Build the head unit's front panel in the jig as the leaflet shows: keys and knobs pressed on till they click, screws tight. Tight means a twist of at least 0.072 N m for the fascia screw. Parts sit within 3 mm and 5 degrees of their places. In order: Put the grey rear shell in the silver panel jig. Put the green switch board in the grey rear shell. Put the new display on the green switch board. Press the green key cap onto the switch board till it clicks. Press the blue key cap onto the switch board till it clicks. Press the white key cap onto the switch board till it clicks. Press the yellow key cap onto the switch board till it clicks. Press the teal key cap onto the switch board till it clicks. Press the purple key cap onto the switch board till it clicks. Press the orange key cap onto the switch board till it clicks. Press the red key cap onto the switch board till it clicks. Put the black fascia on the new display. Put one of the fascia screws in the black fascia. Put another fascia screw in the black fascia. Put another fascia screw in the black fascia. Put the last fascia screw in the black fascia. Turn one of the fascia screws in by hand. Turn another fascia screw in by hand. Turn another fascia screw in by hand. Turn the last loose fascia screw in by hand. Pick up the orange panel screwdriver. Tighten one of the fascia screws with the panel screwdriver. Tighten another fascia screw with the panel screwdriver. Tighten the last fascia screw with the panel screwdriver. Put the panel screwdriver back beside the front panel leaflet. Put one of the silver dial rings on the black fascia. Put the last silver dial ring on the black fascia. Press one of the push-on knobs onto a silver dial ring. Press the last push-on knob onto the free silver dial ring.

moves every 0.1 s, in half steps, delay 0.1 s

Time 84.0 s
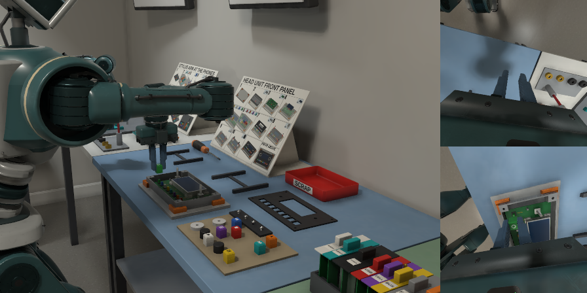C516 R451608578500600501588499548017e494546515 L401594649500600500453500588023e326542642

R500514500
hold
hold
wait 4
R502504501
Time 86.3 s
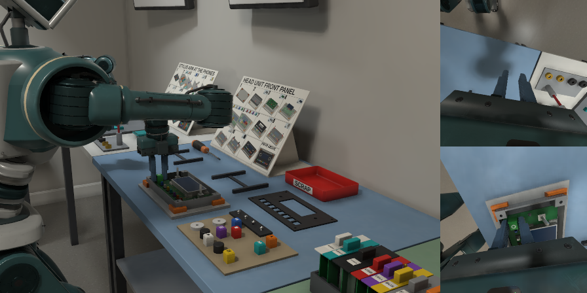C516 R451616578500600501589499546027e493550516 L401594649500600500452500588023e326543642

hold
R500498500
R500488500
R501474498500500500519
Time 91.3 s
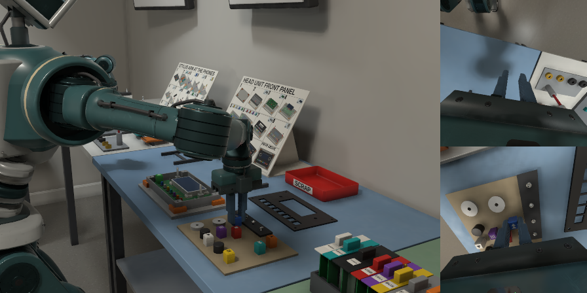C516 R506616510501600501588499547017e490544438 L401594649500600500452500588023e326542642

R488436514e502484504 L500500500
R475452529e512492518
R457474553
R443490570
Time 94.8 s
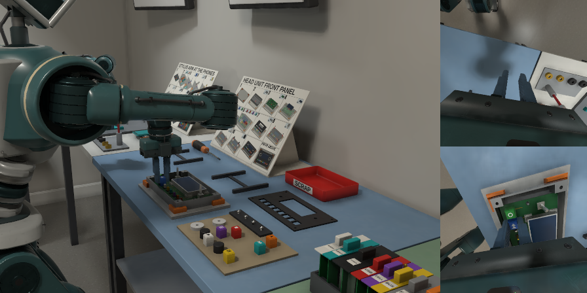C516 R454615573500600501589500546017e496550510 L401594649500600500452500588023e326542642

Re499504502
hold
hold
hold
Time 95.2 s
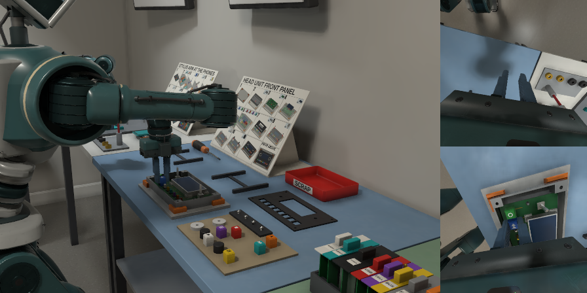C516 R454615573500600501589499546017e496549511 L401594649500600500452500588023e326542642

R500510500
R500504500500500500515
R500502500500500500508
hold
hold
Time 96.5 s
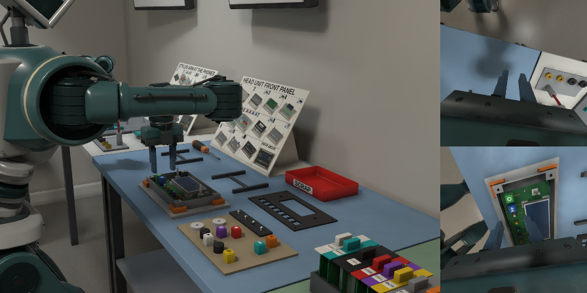C516 R457605566500600501589499546044e498544505 L401594649500600500452500588023e326542642

R541500407
R540502404498502499500
R539500406
R539500406
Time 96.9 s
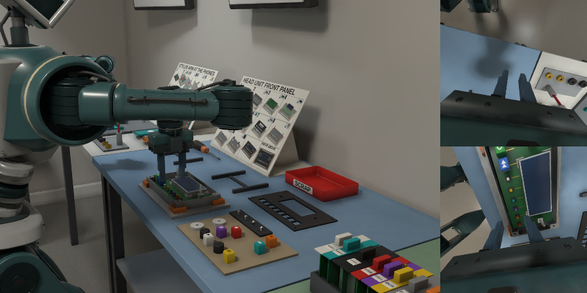C516 R465605546501600501589499545044e502543483 L401594649500600500452500588023e326542642

R541500407
R540502404e474490377
R540502404
R539500406499502502500
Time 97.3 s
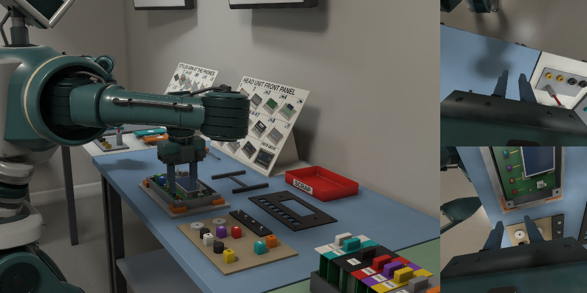C516 R474605526501600501589499545044e499542457 L401594649500600500452500588023e326542642

R539500406
R539500406
R542502405
R540502409
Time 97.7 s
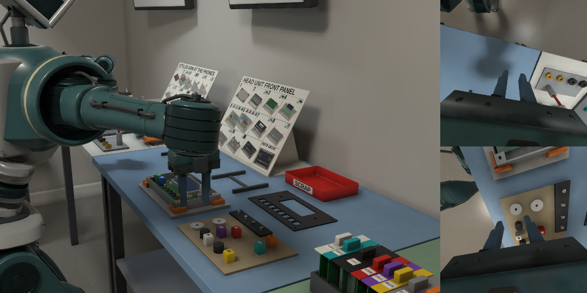C516 R483605505500600501590499544044e486541433 L401594649500600500452500588023e326542642

R537506416
R526522440498502499500
R515536464
R507534486
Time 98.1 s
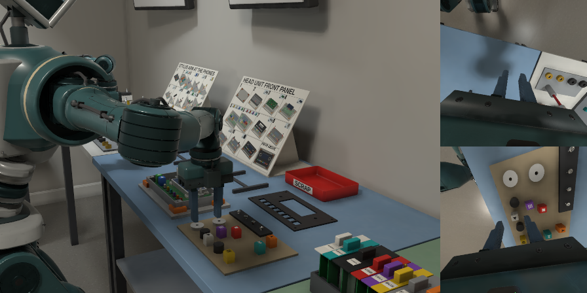C516 R489608490501600501590499544044e471540418 L401594649500600500452500588023e326542642

R502524497
R499514502
hold
hold
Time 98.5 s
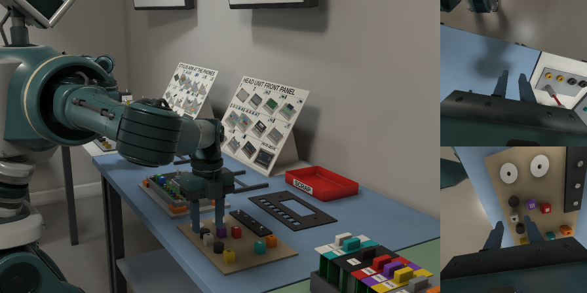C516 R490613489501600500590499544044e471540418 L401594649500600500452500588023e326542642

hold
R500500500
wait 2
R502506501500498500483
R503512499
R503522499500498500500
R502528501
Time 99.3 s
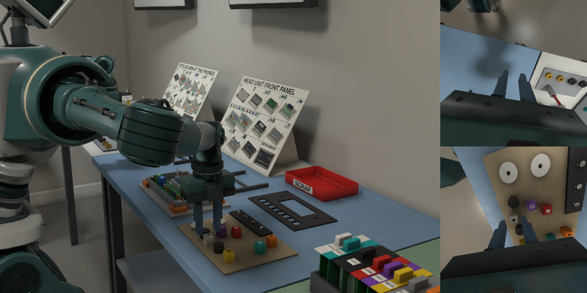C516 R490614489501600500590499544028e471540418 L401594649500600500452500588023e326542642

R500526500
R500518500
R500510500
hold
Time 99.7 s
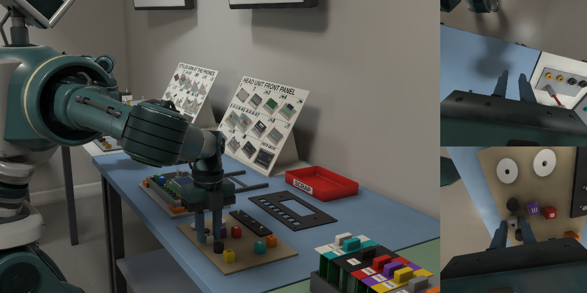C516 R490619489501600500589499545027e473541419 L401594649500600500452500588023e326542642

hold
R500500500500500500473
hold
hold
hold
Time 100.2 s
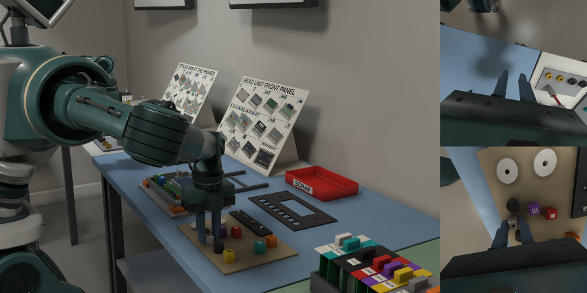C516 R490620489501600500589499545018e473541419 L401594649500600500452500588023e326542642

R500496500
R500484500
R500470500
R500448500
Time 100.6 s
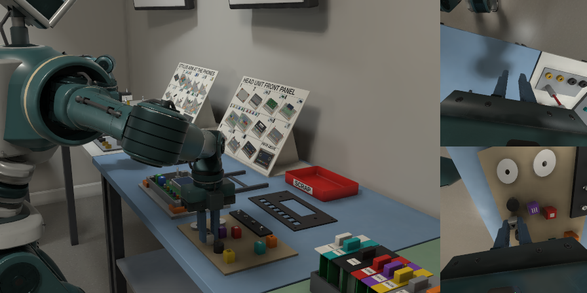C516 R490618489501600500589499545017e473541419 L401594649500600500452500588023e326542642

R497430505
R491434520
R482452541
R473476569
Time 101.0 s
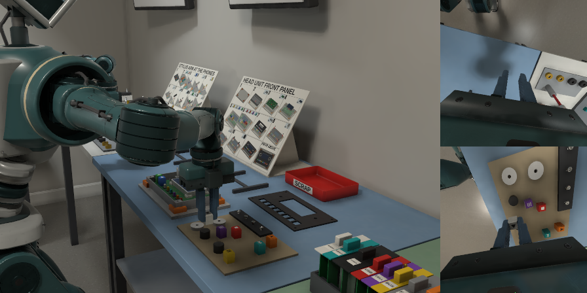C516 R489605491501600501589499545017e471540418 L401594649500600500452500588023e326542642

R464492589502498501500
R459500597e583500592
R459500597e578496606
R459500597e570494615
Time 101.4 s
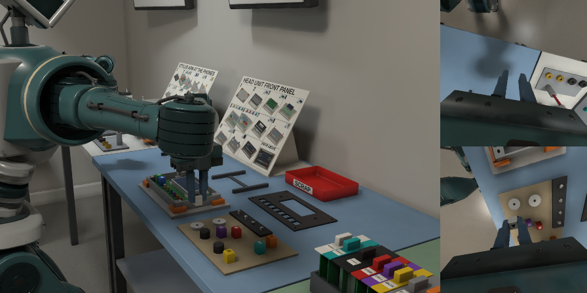C516 R482602508500600501589499546017e486541433 L401594649500600500452500588023e326542642

R459500597500500500500
R459498597
R459500597
R456500598
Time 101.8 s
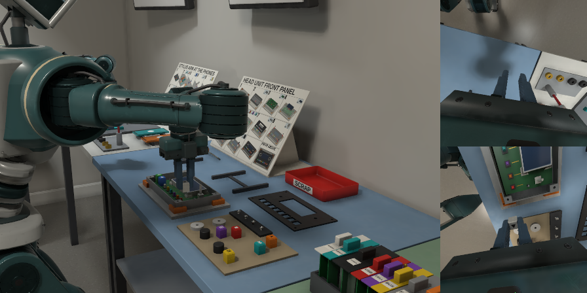C516 R473602529501600500589499545017e499540459 L401594649500600500452500588023e326542642

R459500597
R459500597
R460500596e491496614
R460504591
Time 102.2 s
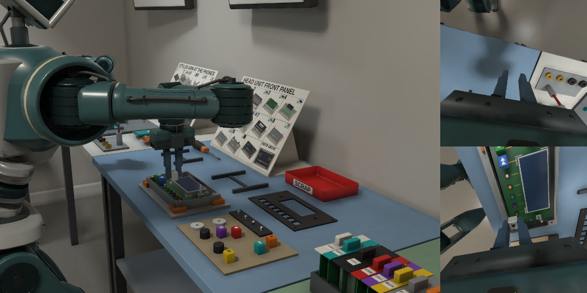C516 R464602550500600500589500545017e502542485 L401594649500600500452500588023e326542642

R465510580
R479528553
R491540528
R497538508
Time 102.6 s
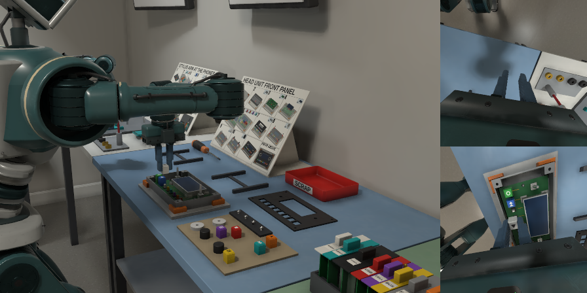C516 R457605567500600500589499545017e499543504 L401594649500600500452500588023e326543642

R499526502
R500516500
hold
R501502498
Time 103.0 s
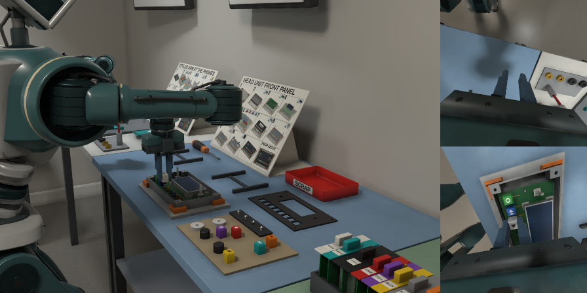C516 R456611568500600501589499545017e498546505 L401594649500600500453500588023e326543642

hold
hold
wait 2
R500502500500498500500
R500508500
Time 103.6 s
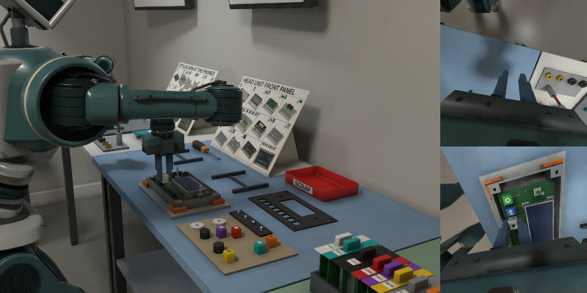C516 R456611568500600501589499546017e498547505 L401594649500600500452500588023e326543642

R500514500
R500518500
R500520500
R500520500
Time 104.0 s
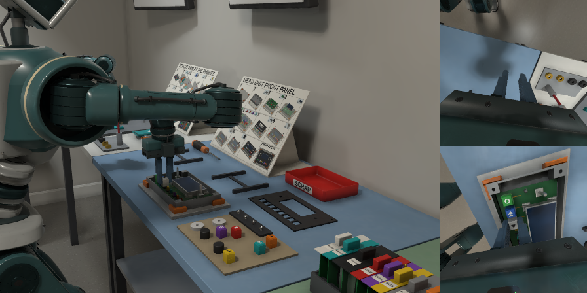C516 R456614568500600501589499546017e498548505 L401594649500600500452500588023e326543642

R500516500
R500516500
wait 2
R500508500
R500502500500500500514
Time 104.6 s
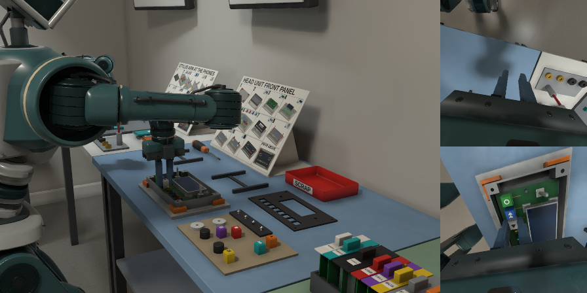C516 R456615568501600501589499546017e498549505 L401594649500600500452500588023e326542642

R500502500500500500508
hold
hold
R500496500
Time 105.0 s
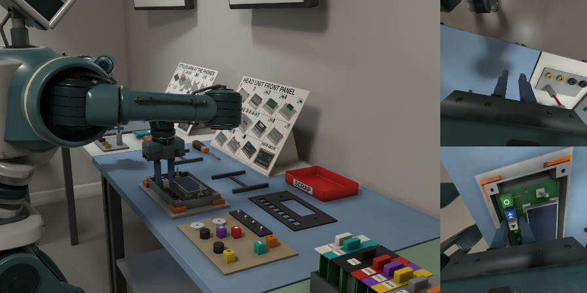C516 R456616568500600501589499546025e498549505 L401594649500600500452500588023e326543642

R500486500
R501474498500500500519
R503458492
R508448481
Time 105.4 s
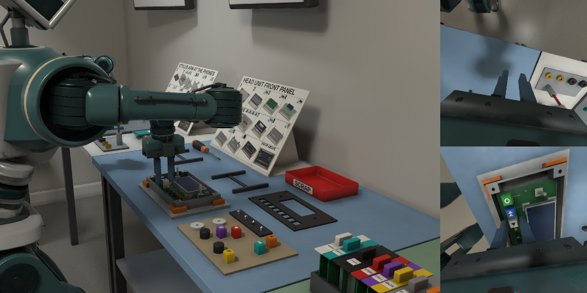C516 R457613568500600501589499546030e498547505 L401594649500600500452500588023e326543642

R521460454
R534480429499498502500
R541494410
R543500404498496499500e512490390
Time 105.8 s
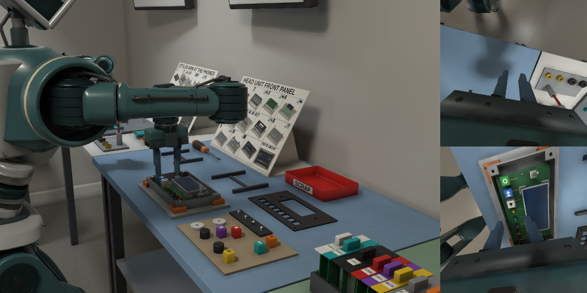C516 R461605559500600501588499547044e501543494 L401594649500600500452500588023e326543642

R543500401e502488386
R543500404500498500500
R543502404499498502500
R543502404
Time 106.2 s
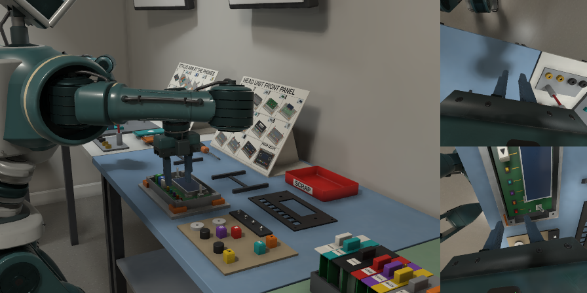C516 R470605538501600501587499548044e502541469 L401594649500600500452500588023e326542642

R543500404498498499500
R543500404498496499500
R543500404
R543500404500498500500
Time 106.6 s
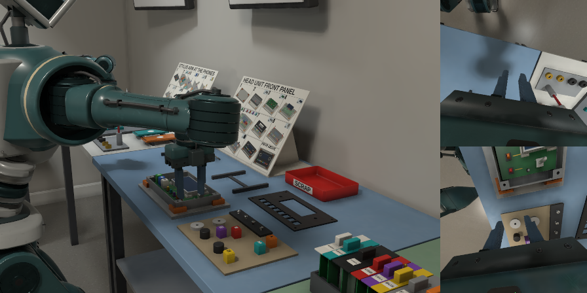C516 R480605517501600501586499550044e493541442 L401594649500600500452500588023e326542642

R545500405500498500500
R544500402
R543502404498498499500
R545502405498496499500e423500443
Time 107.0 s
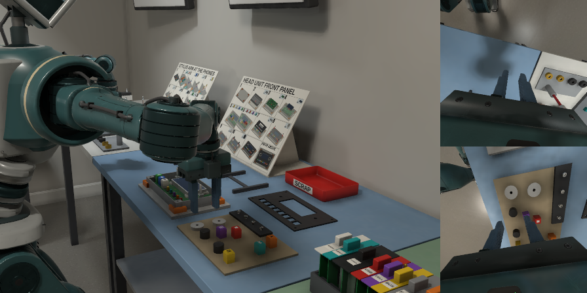C516 R489605496501600501586499552044e476541422 L401594649500600500452500588023e326542642

R543502408e429506455 Le501504498
R539506413500498500500
R528520437500498500500
R518534462
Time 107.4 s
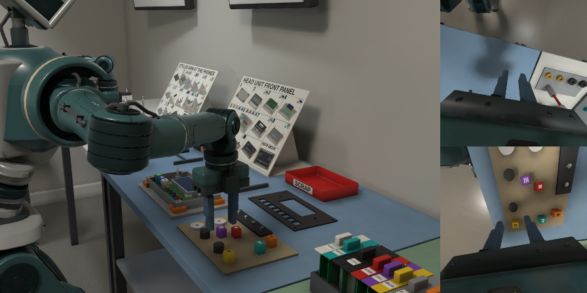C516 R499605476501600501585499553044e460541411 L401594649500600500452500588023e326542642

R508534484
R502526497
R499514502
R500506500
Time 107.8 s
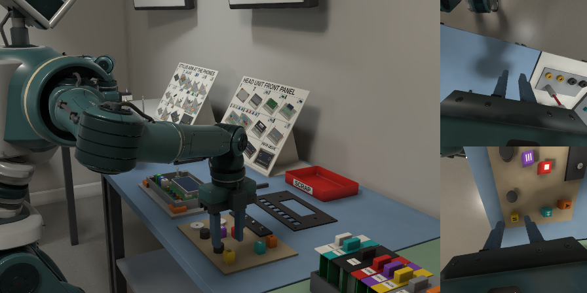C516 R501612471501600501584499554044e458540410 L401594649500600500452500588023e326543642

hold
hold
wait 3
R502506501500504500483
R503512499500510500500
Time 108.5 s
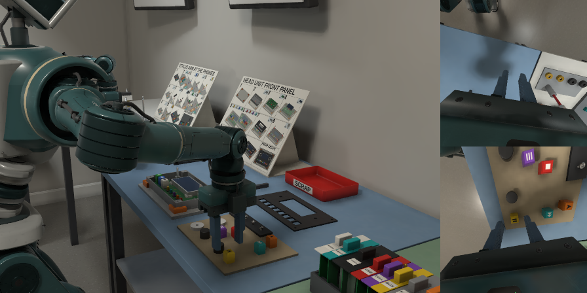C516 R501613471501600500584499554044e458540410 L401594649500600500452500588023e326543642

R504522498500510500500
R503530499500508500500
R500528500
R500518500
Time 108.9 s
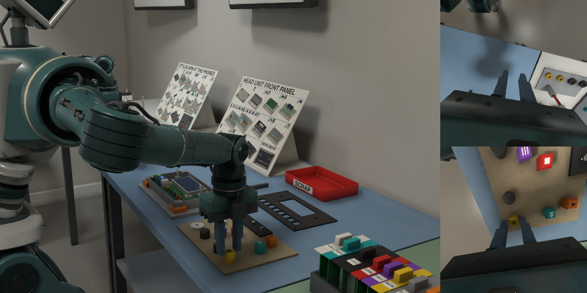C516 R502617471501600500588499548027e460540411 L401594649500600500452500588023e326543642

R500508500
hold
hold
R500500500500500500473
hold
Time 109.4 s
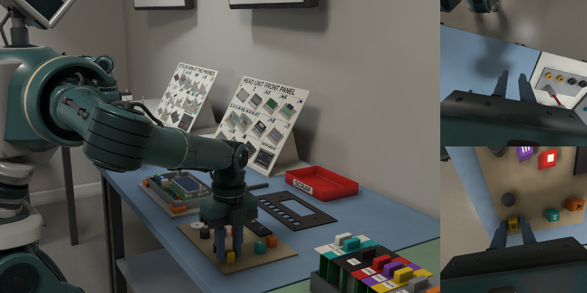C516 R501620471501600500588499548027e461540412 L401594649500600500452500588023e326543642

hold
hold
R500498500
R500486500
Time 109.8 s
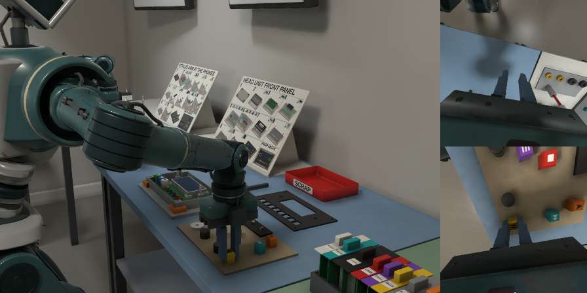C516 R501620471501600500588499548017e461540412 L401594649500600500452500588023e326543642

R500468500
R500446500e485504490
R499430504e484510494
R490434522
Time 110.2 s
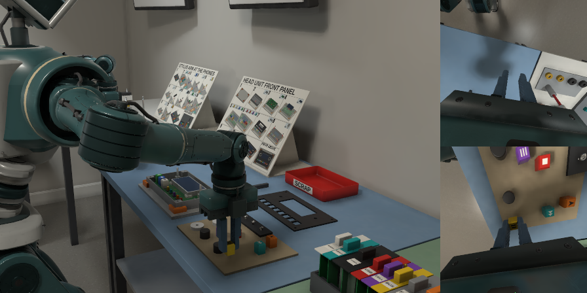C516 R502613471501600500588499548017e459540410 L401594649500600500452500588023e326543642

R479454546
R468476573
R460492591
R455500600
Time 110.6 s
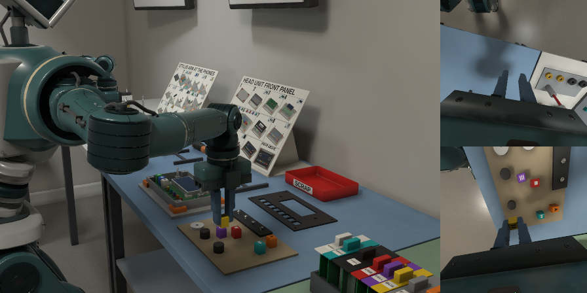C516 R497602480501600500588499548017e463541413 L401594649500600500452500588023e326542642

R453500599
R453500599502502501500
R455500600
R455500600e580498600
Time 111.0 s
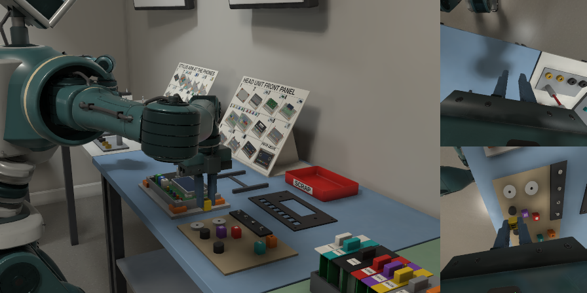C516 R487602501501600500588499547017e480541426 L401594649500600500452500588023e326542642

R455500600e572494611
R455500600e562496619
R455500600e550498623
R455498600
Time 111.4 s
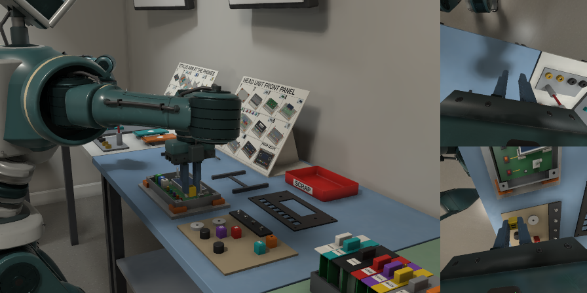C516 R478602523501600500588500547017e496540450 L401594649500600500452500588023e326542642

R455500600
R455500600500502500500
R455500600
R456504594
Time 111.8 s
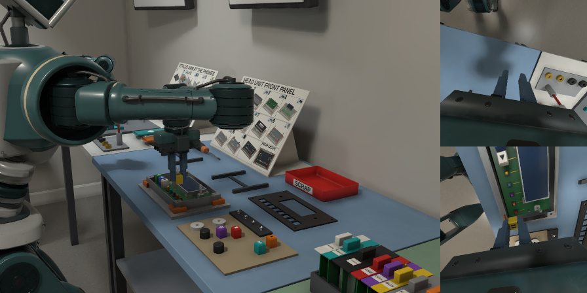C516 R468602544500600500589500546017e502541478 L401594649500600500452500588023e326542642

R461510582503500499500
R476526556
R488542528e492516530
R496540509
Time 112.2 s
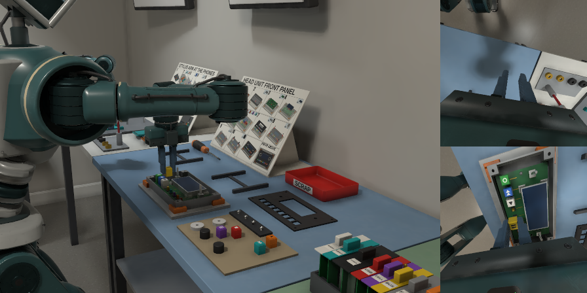C516 R460605561501600500589499546017e500543498 L401594649500600500452500588023e326542642

R499528502
R500516500
hold
hold
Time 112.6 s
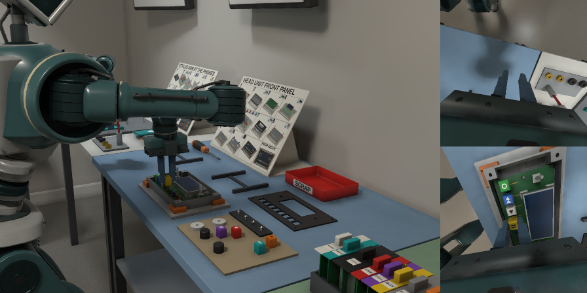C516 R459611563501600501589499546017e500546500 L401594649500600500453500588023e326541642

R500500500
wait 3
R500504500
R500508500
R500514500
R500518500
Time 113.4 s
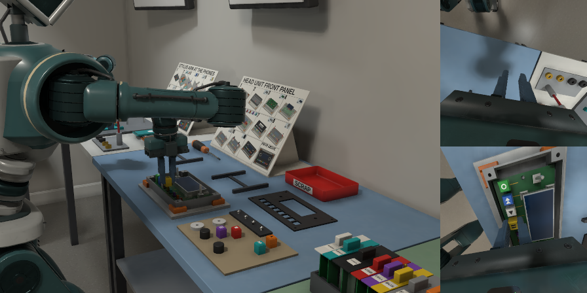C516 R459612563500600501589499546017e500546500 L401594649500600500452500588023e326541642

R500520500
R500520500
R500516500
R500518500
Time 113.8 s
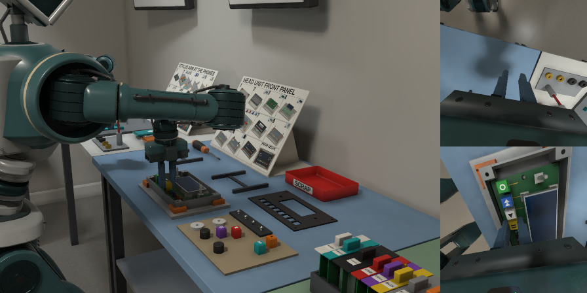C516 R459615563501600501589499546017e499548500 L401594649500600500452500588023e326541642

hold
hold
R500510500
R500504500499500502515
R500502500499500502508
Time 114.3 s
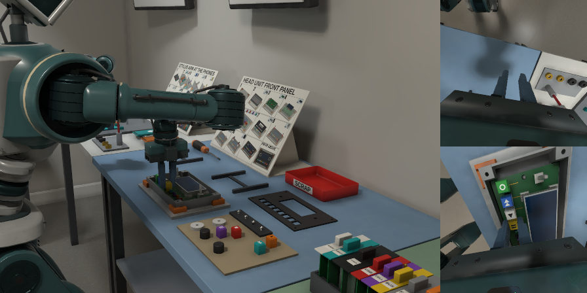C516 R459615563500600501589499546017e499548500 L401594649500600500452500588023e326541642

hold
hold
R500496500
R500486500
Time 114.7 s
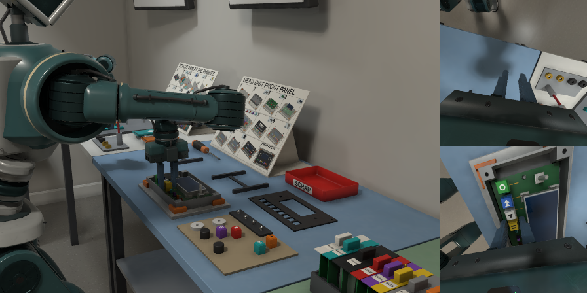C516 R459615563500600500589500546025e499548500 L401594649500600500452500588023e326541642

R501474498501500498519
R507458490
R516448480500500500500
R534460453
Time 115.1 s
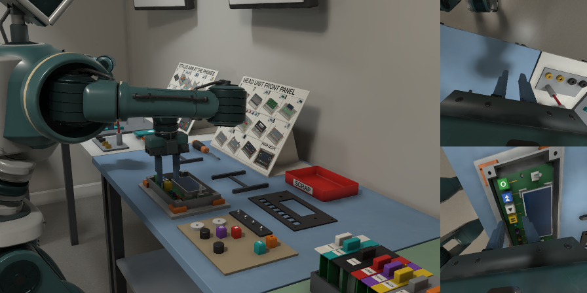C516 R460609562501600501589499546041e500545499 L401594649500600500452500588023e326541642

R550482430
R560496415
R565498411
R566500409
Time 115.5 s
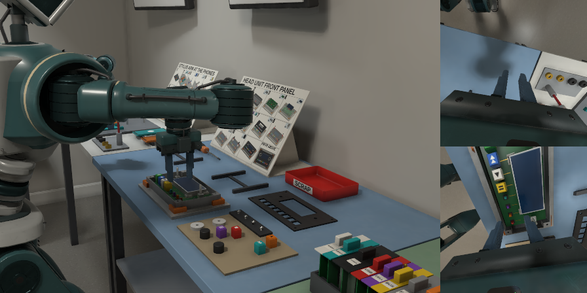C516 R471605546500600501589499546044e502542481 L401594649500600500453500588023e326541642

R566500409500502500500e480488383
R564502408
R563500410
R563500410
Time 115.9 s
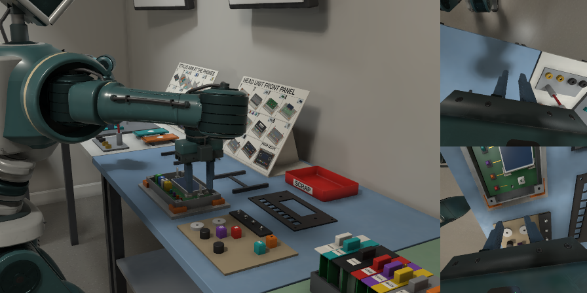C516 R485605527500600501589499545044e498540455 L401594649500600500452500588023e326541642

R565500411
R566502409
R564500408498502499500
R564500408
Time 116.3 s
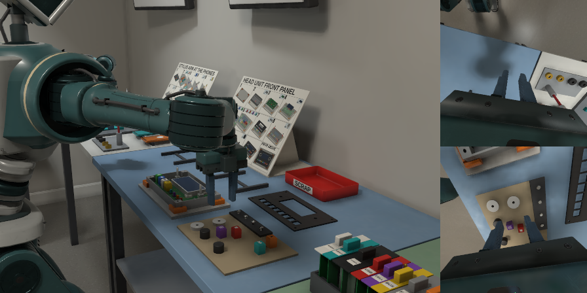C516 R499605507500600501589499545044e488540435 L401594649500600500452500588023e326541642

R565500411
R564502413
R557506418
R543520440
